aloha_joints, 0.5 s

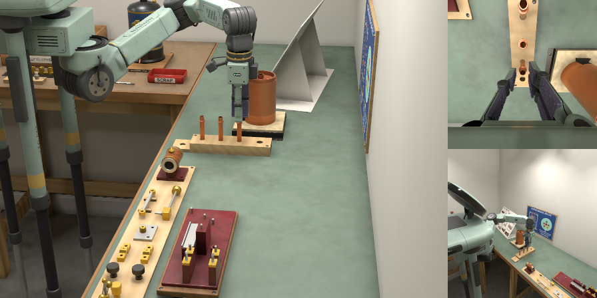R joints -54 111 75 111 65 95 119, 650 -48 110, 0 0 -100, 0 100 0, 24. Torso joints 611. Camera 852 -1664 783, -13 89 -43, 99 14 -1
[-0.942, 1.945, 1.316, 1.937, 1.131, 1.661, 2.077, 0.20, 0.611]

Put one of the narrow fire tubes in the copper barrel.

[-0.945, 1.942, 1.318, 1.941, 1.134, 1.658, 2.077, 0.00, 0.611]
